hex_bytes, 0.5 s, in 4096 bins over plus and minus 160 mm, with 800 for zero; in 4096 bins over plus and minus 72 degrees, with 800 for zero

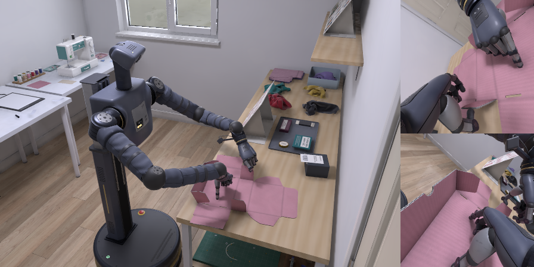R 92 1072 1313, 1 100 1, 30 -1 95, 73, tips 15 -14 122, 15 104 124, 6 44 74, -10 40 66, -21 39 60. L 241 1022 1413, 29 96 -5, -19 10 98, 27, tips 19 -19 106, 16 -77 107, 6 -44 75, -10 -40 66, -21 -39 60. Base. Camera 1085, 0 50 87, 100 1 0

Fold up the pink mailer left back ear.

8008008008008008006527F57F27FC80D8048018008008008008008008008008007669B88E3800800800B227EB80F7FD800800800800800800800800800800800800800800801
